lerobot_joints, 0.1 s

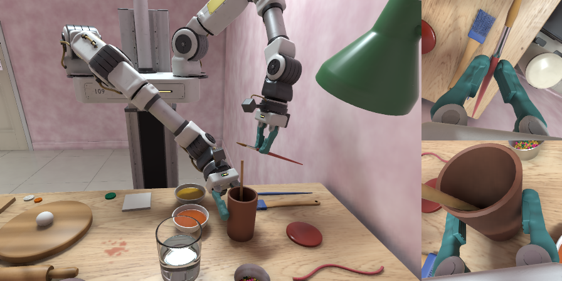R joints -29 98 44 55 21 -46 124, 519 276 57, 82 37 -44, 42 -91 0, 60. L joints 63 45 34 110 -16 34 -100, 406 355 155, 12 -22 -97, -97 -25 -6, 6. Torso joints 714. Camera 956 171 380, -93 9 -35, 9 100 1
{"right_j1.pos": -29.1, "right_j2.pos": 98.2, "right_j3.pos": 43.8, "right_j4.pos": 54.5, "right_j5.pos": 21.1, "right_j6.pos": -46.4, "right_j7.pos": 124.1, "right_grip.pos": 83, "left_j1.pos": 63.5, "left_j2.pos": 44.9, "left_j3.pos": 34.0, "left_j4.pos": 110.2, "left_j5.pos": -16.0, "left_j6.pos": 33.5, "left_j7.pos": -99.6, "left_grip.pos": 9, "t1.pos": 714.4}

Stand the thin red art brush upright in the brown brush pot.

{"right_j1.pos": -29.2, "right_j2.pos": 98.2, "right_j3.pos": 43.8, "right_j4.pos": 54.5, "right_j5.pos": 21.2, "right_j6.pos": -46.4, "right_j7.pos": 124.0, "right_grip.pos": 70, "left_j1.pos": 71.1, "left_j2.pos": 48.5, "left_j3.pos": 43.2, "left_j4.pos": 103.7, "left_j5.pos": -5.7, "left_j6.pos": 40.8, "left_j7.pos": -102.4, "left_grip.pos": 6, "t1.pos": 714.4}
